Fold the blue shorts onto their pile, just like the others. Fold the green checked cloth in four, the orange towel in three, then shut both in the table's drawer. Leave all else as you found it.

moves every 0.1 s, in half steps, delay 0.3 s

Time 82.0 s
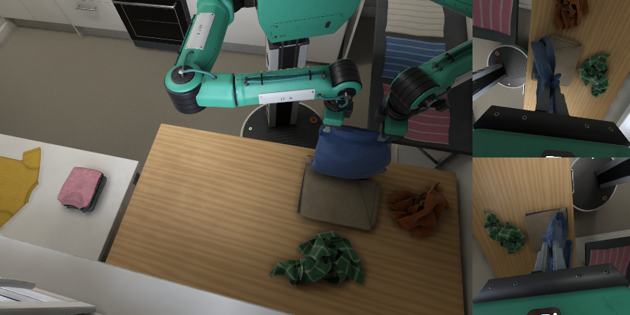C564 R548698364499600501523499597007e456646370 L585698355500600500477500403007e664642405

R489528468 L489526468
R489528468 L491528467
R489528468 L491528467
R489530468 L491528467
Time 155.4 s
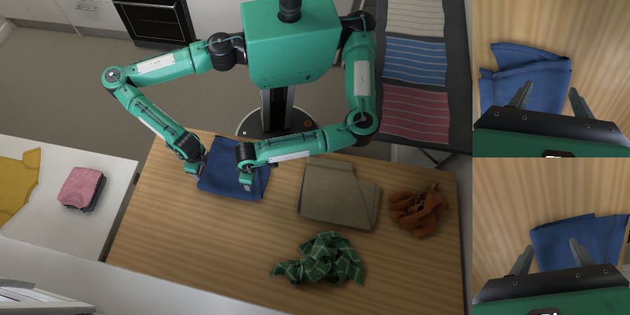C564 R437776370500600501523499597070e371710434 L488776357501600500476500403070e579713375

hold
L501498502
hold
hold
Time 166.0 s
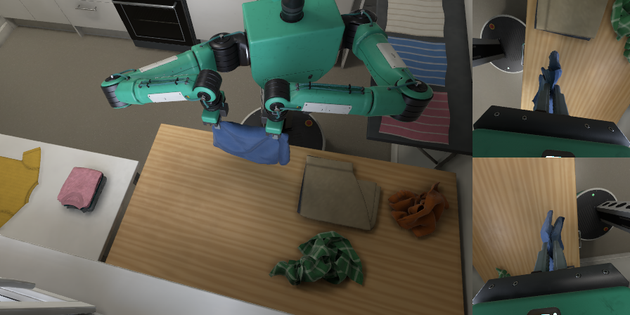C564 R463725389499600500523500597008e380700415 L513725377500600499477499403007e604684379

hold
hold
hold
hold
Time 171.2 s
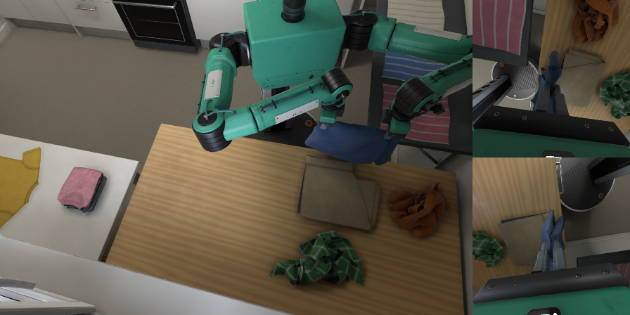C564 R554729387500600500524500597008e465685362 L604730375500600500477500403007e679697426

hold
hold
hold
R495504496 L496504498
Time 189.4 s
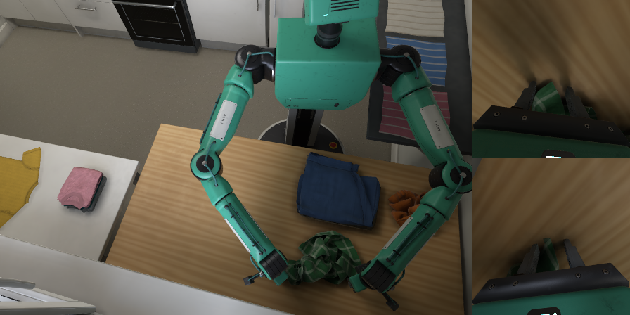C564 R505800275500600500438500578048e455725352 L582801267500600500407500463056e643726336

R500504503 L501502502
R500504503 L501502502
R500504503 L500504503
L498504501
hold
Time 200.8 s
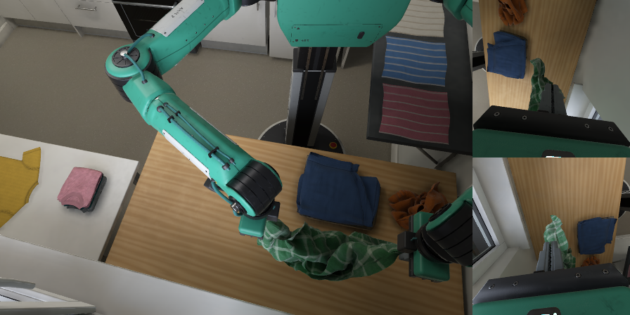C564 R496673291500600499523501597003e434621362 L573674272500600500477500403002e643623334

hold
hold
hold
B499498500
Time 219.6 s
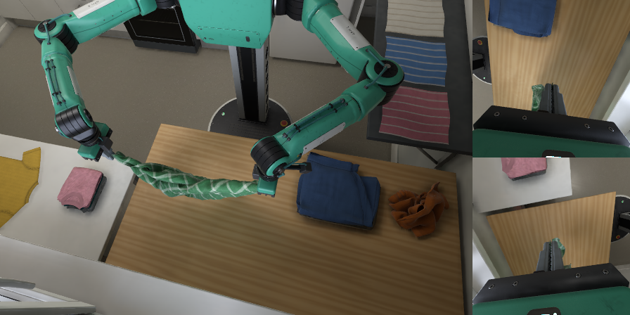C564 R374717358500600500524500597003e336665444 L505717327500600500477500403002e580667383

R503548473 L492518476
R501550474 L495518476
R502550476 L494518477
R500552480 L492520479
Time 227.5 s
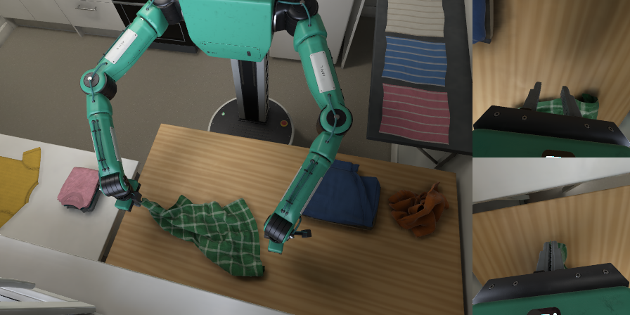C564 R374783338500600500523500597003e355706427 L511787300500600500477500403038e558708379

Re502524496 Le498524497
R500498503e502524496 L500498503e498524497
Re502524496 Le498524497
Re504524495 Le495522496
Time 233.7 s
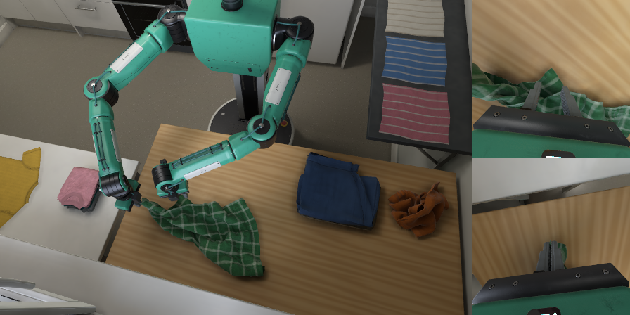C564 R374784338500600500523500597003e351717429 L416790346500600501598500518038e501724383

L502540503
L502524503
hold
hold
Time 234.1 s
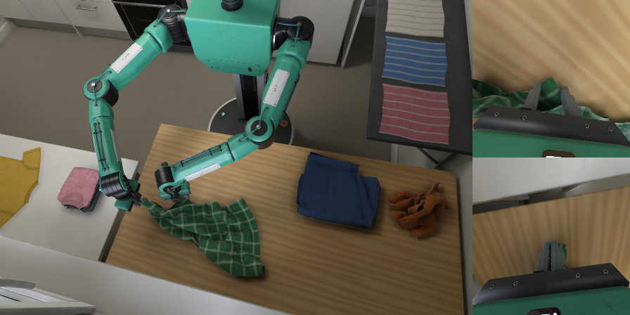C564 R374784338500600500523500597003e351717429 L415799347501600500598499522038e500728384

hold
L503500500
L503502500
L502504503
L502504503
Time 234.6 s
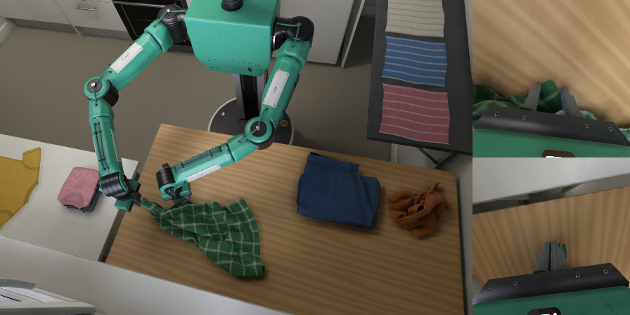C564 R374784338500600500523500597003e351717429 L415801347500600500598500522038e500730385

hold
hold
hold
hold
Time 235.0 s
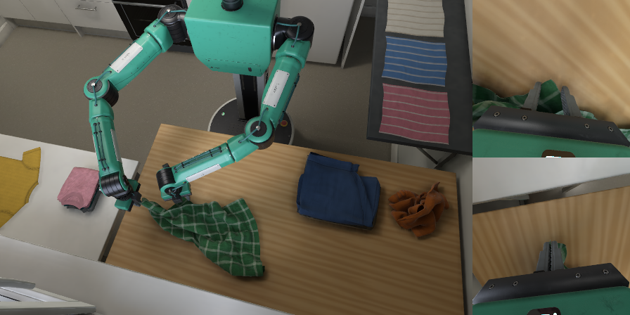C564 R374784338500600500523501597003e351717429 L415802347500600499598500522038e500731385

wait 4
L502502503500500500490
L502502503500500500490
L504502502500500500490
L504502502502500499490
L504502502502500499490
L504502502500500500491
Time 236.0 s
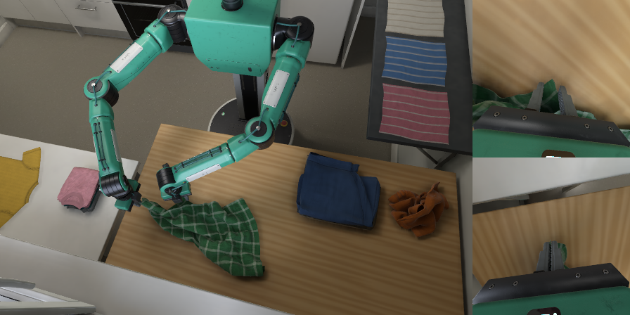C564 R374784338500600500523500597003e351717428 L415802347500600499598500522028e500731385

L504502502500500500494
L504502502500500500495
hold
hold
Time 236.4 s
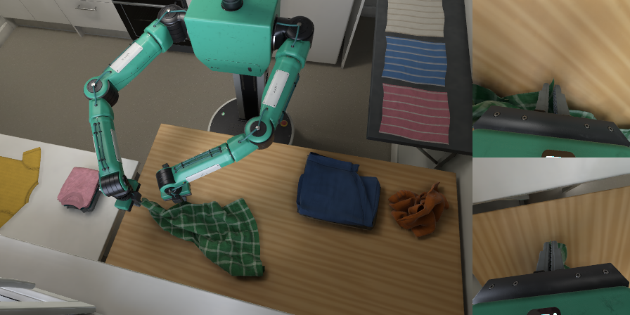C564 R374784338500600500523500597003e351717429 L415802347500600500598500522009e500731385

hold
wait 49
L503494500500502500500
L504490502500506500500
L502482503500508500500
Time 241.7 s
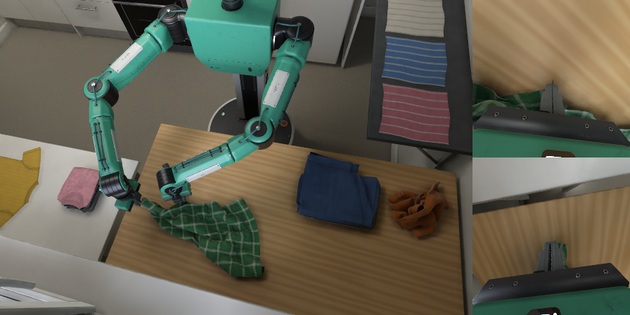C564 R374784338500600500523500597003e351717428 L415801347500600499598500522000e500731385

L502476503500510500500
L504470502500510500500
L504470502501510502500
L503470500501512502500
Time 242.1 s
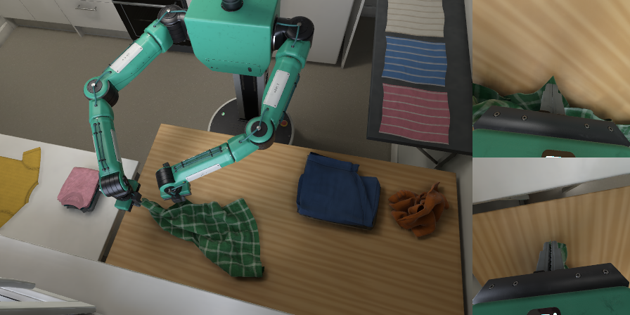C564 R374784338500600500523500597003e351717429 L415799347500600500598500518000e500730384

L503470500500512500500
L504472502500512500500
L504476502500510500500
L504482502500506500500
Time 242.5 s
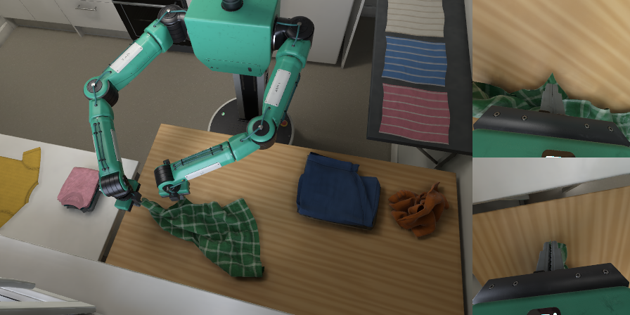C564 R374784338500600500523500597003e351717429 L416793347500600500600500509000e501727383

L503486500500504500500
hold
hold
L502498503
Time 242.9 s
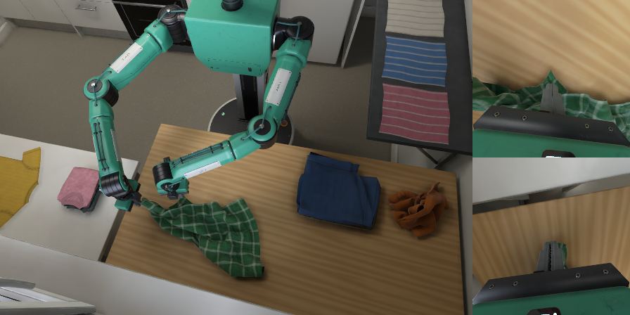C564 R374784338500600500523500597003e351717429 L416789347500600500600500503000e502725382

hold
L502498503500500500540
L501502502500496500540
L501508502500492500540
L500514500500488500523
L502518499500488500500
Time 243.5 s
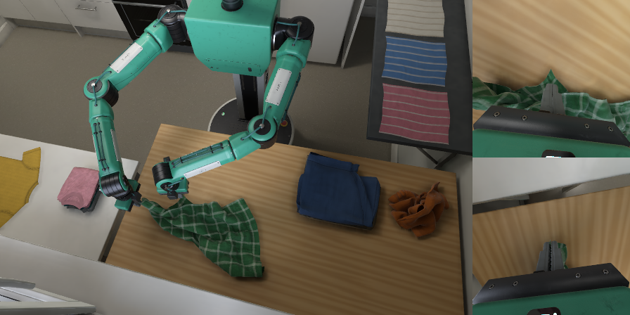C564 R374784338500600500523500597003e351717429 L416789347500600500600500503005e502725382

L503522500500490500500
L503524500498492501500
L501524502
L503524500e489508505
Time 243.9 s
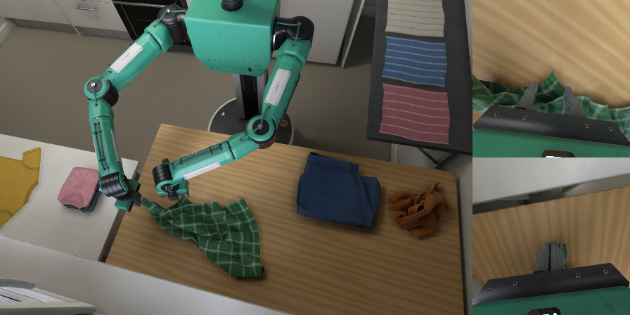C564 R374784338500600500523500597003e351717429 L415792347500600500599500510050e501726383

L503522500
L503518500500500500500
L502512503
L502508503
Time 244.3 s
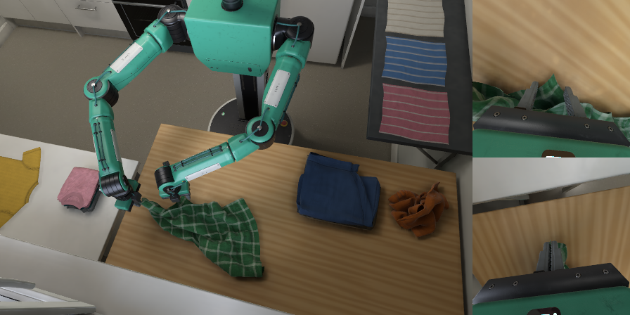C564 R374784338500600500523500597003e351717429 L415797347500600500599500514050e500729384

hold
hold
hold
L501500502
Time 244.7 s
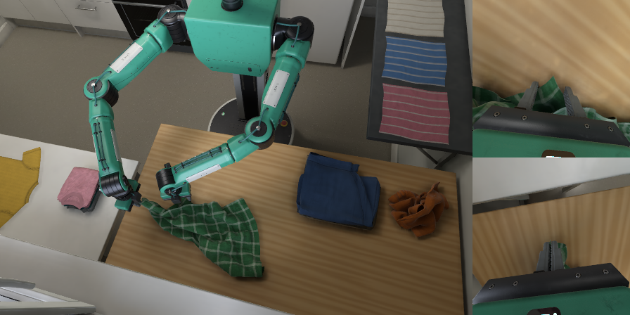C564 R374784338500600500523500597003e351717429 L415801347500600500599500514050e500730385

L501502502
L504506502
L504506502
L504508502
hold
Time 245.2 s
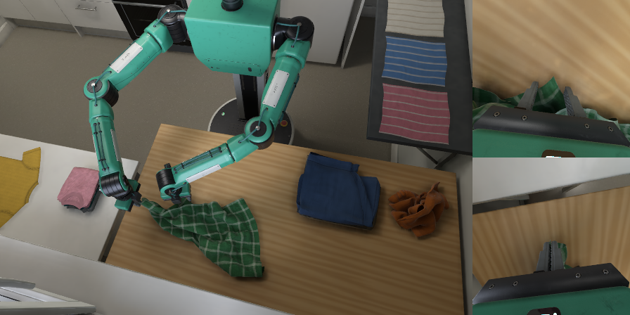C564 R374784338500600500523500597003e351717429 L415801347500600500599500514050e499731385

L504506502
hold
hold
hold
L504506502502500499490
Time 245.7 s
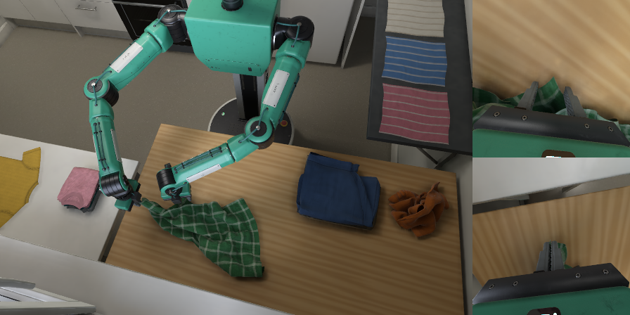C564 R374784338500600500523500597003e351717428 L415802347500600500599500514050e499731385

L504504502502500499490
L504504502500500500490
L504506502500500500490
L504506502502500499490
L504504502502500499490
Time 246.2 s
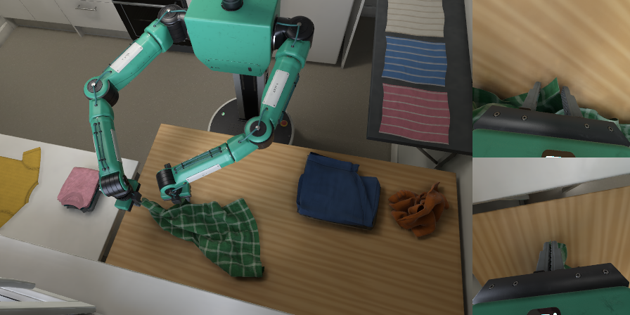C564 R374784338500600500523500597003e351717428 L415802347500600500599500513032e499731385

R501498502 L504506502500500500490
L504506502500500500490
L504506502500500500494
L502504503502500499494
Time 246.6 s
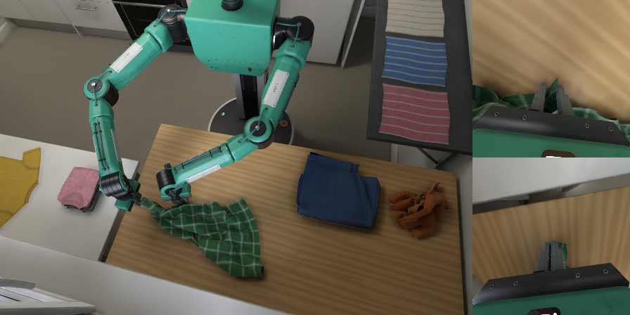C564 R374784338500600500523500597003e351717428 L415802347500600500599500513013e499731385

hold
L502506503
hold
hold
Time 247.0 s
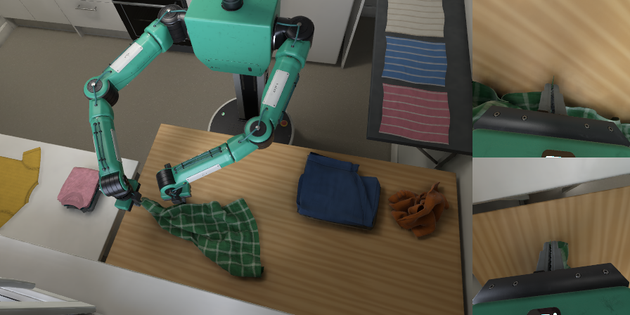C564 R374784338500600500523500597003e351717429 L415802347500600500599500513003e499731385

hold
hold
L502504503
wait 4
L502506503
hold
hold
L502504503
hold
hold
L502506503
hold
hold
L502504503
hold
hold
L504506502
hold
L502504503
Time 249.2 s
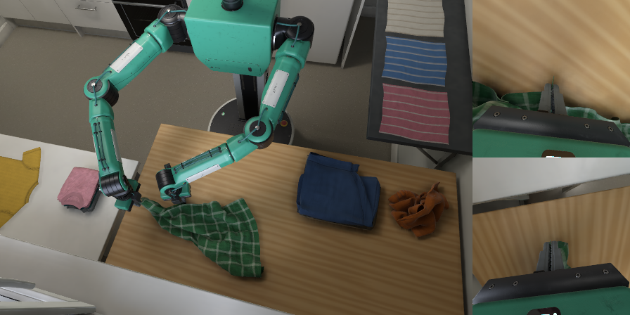C564 R374784338500600500523500597003e351717429 L415802347500600500599500513003e499731385

hold
L502506503
hold
hold
L502504503
hold
hold
L502506503
hold
hold
L502504503
hold
hold
L504506502
hold
hold
L502504503
hold
L502506503
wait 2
L502504503
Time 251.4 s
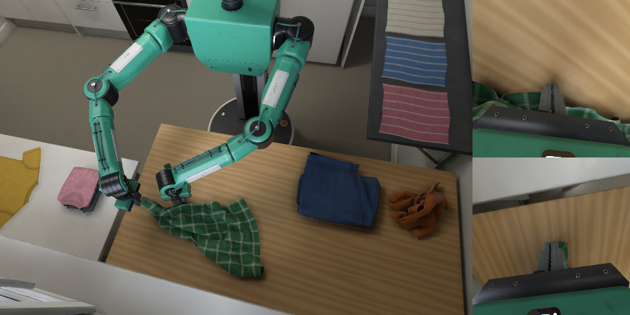C564 R374784338500600500523500597003e351717429 L415802347500600500599500513003e499731385

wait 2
L504496502500502500500
L504492502500504500500
L504486502500506500500
L504478505501508502500
L504472502501508502500
L504470502500508500500
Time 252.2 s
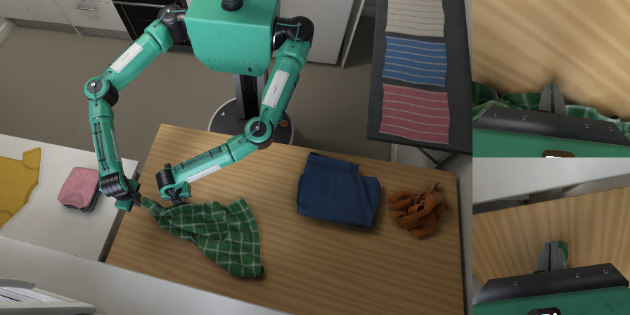C564 R374784338500600500523500597003e351717429 L415801347501600500599499512003e499731385

L504470502500510500500
L504470502500510500500
L506472501500510500500
L504474502500508500500
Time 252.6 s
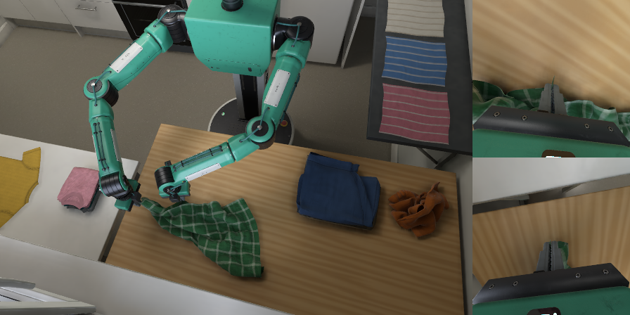C564 R374784338500600500523500597003e351717429 L416796347500600500600500505003e500729384

L504480502500506500500
L502486503500504500500
hold
hold
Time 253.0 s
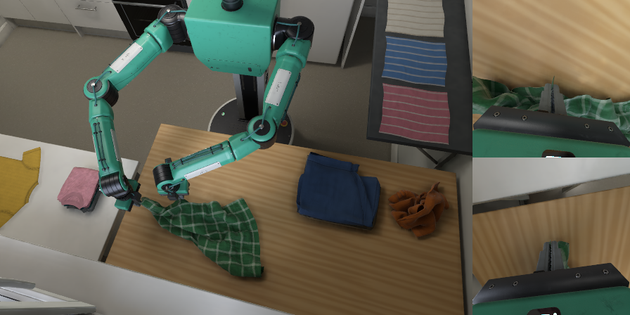C564 R374784338500600500523500597003e351717429 L416790347500600500600500499003e502726383

L503498500
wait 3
R504492502 L504492502498506501500
R504488502 L507486500500514500500
R505482504 L512480499500522500500
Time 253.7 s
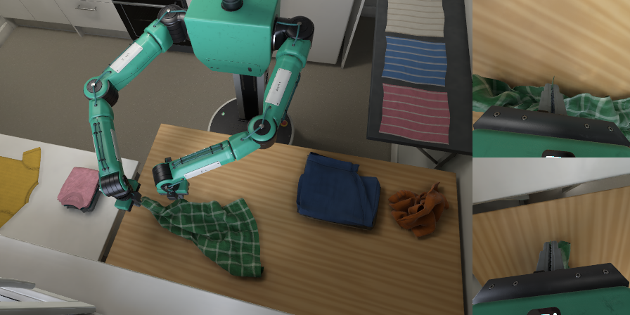C564 R374784338500600500523500597003e351717429 L416789347500600500600500498003e502725383

R505478504 L514476499500526500500
R508474504 L518472497500530500500e513482493
R511472505 L522470496500532500500
R512470506 L523468498500534500500
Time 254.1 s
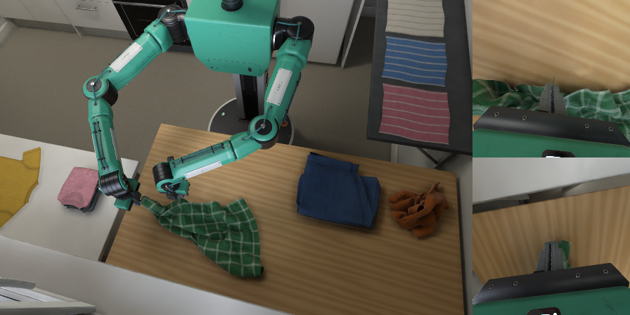C564 R374781338500600500523500597003e351717429 L417787346500600500599500486003e503724382

R512470506 L525468497500534500500
R512470506502500499500 L524468495500534500500
R513470508 L525468497500534500500
R515470507 L526468496500534500500
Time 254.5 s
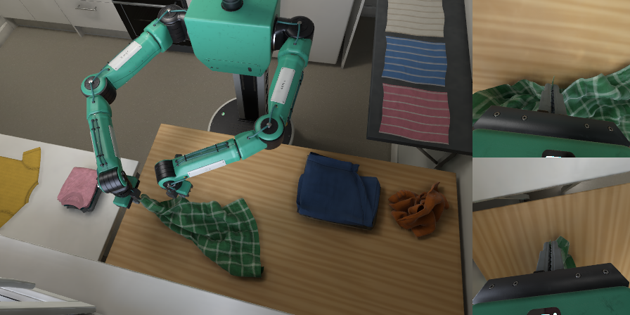C564 R376776339500600499523501597003e350714429 L421781345500600500593500464003e508721380

R515470507 L529468496502534499500
R515470507 L531466495502534499500
R516470508 L531466495500534500500e521480492
R517470510e502484496 L533466494500534500500e528480495
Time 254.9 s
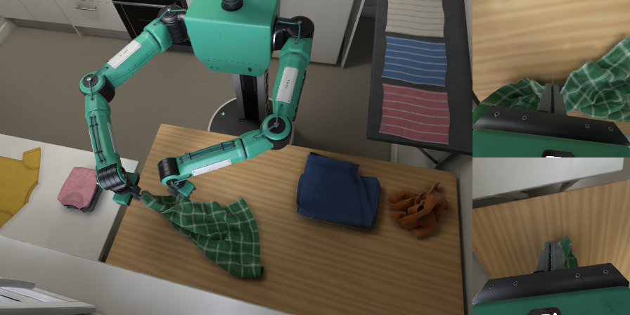C564 R378770340500600500523500597003e350712429 L426774344500600500581500442003e513718378

R519468509 L534466495500534500500e528484495
R521466509 L535466494500534500500e525484494
R524472512 L538468495500534500500
R523466511 L541464492500534500500
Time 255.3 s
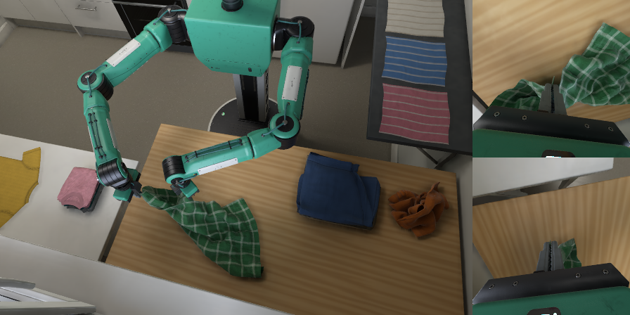C564 R381764341500600500523500597003e349709430 L432768343500600500564500423003e519714376

R524466512 L544466496502534499500
R527466513 L545464495502534499500
R529468513e506484495 L545464495500534500500
R531468515e506482495 L547464493500534500500
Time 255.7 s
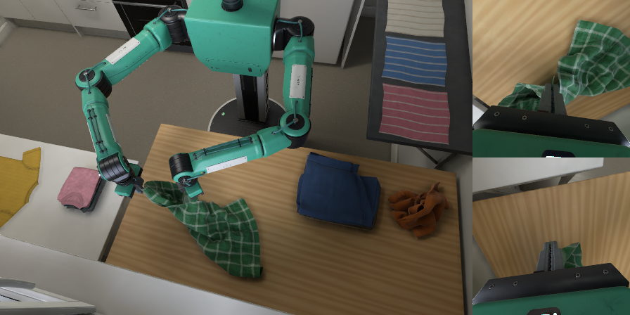C564 R385758343500600500523500597003e349706430 L440761341499600500543500410003e526710375

R532466517 L550464494500534500500
R532466517 L553464494500534500500
R533466515 L553464494500534500500
R533466515 L554464493500534500500
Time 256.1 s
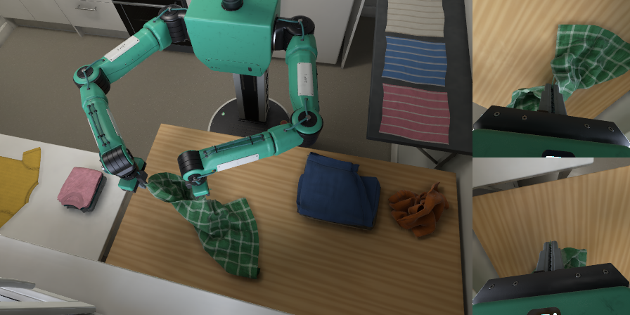C564 R391752346500600500523500597003e350703430 L449754339500600500520500402003e535707374

R533468518 L553464491500532500500
R530470518 L550468494499528498500
R528474515 L542472497500524497500e528484505
R520480510 L530478498502520499500
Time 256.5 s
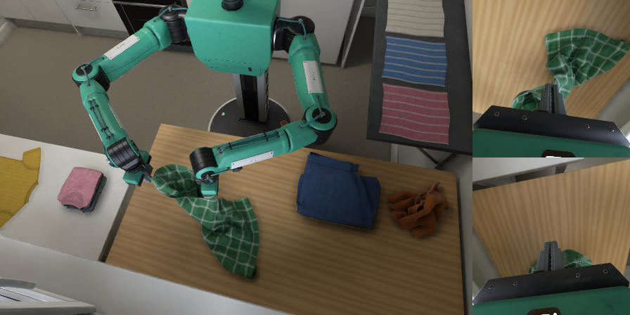C564 R398745349500600500523500597003e350700429 L460747338499600500495500400003e544704374

R513486508 L523484498500514500500
R508492504 L513492501
R505496504
hold
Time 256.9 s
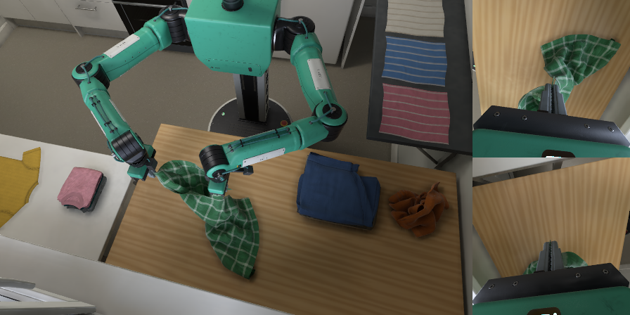C564 R403740352500600500523500597003e351698429 L468742336500600500478500402003e551701375

hold
hold
hold
R501494502e505492496 L501494502
R501488502e505486496 L501488502e494490499
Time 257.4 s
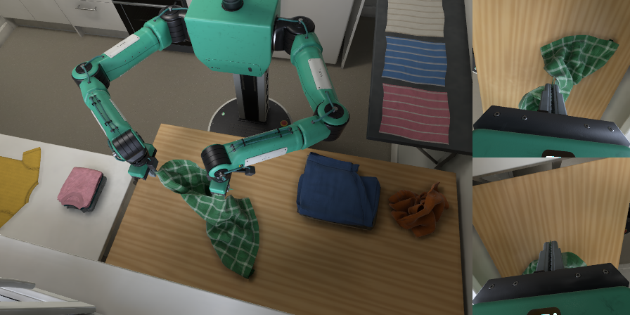C564 R403740352500600500523500597003e352697429 L469741336500600500477500403003e552701376

R501480502e505482496 L501480502e494482499
R501472504e505476496 L500472503e494476499
R500464503e505470496 L500464503e494472499
R500456503e504466495 L501458502e494466499
R501452502e505460494 L502452503e494460499
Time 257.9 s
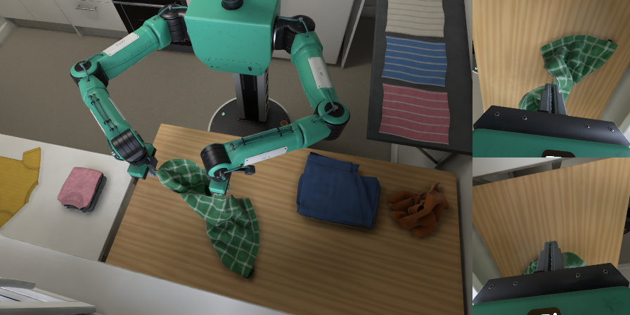C564 R403738352500600500523500597003e352695429 L469739336500600500477500403003e552698376

R501448502e506456495 L502448503e496454498
R502450503e506458495 L501450502e494456499
R502460503e505464496 L501462502e494466499
R501468502e504470495 L500468503e494472499
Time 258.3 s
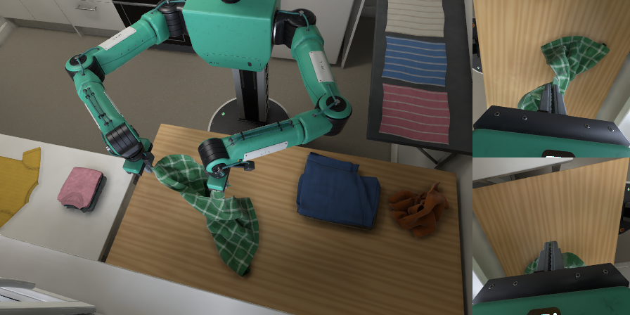C564 R403729352500600500523500597003e352687429 L469731336500600500477500403003e552691376

R500460500e504464495 L501460502e494464499
R501454502e504458495 L501454502e494456499
R501450504e505454496 L501450504e494454499
R501458504e505462496 L501456504e494462499
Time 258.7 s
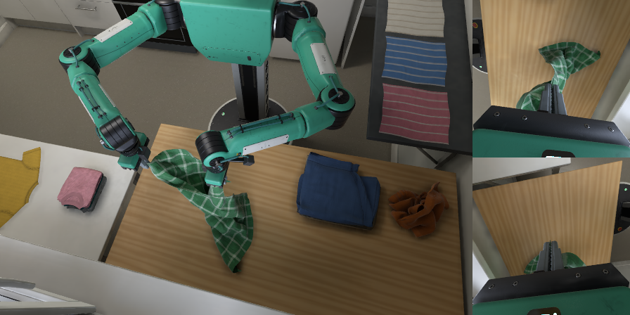C564 R403721352500600500523500597003e352679429 L469722336500600500477500403003e552683376

R500464503e504468495 L501464502e494468499
R501458502e505464494 L501458502e494464499
R501454502e505458494 L501454502e494458499
R502450503e506456495 L501450504e494456499
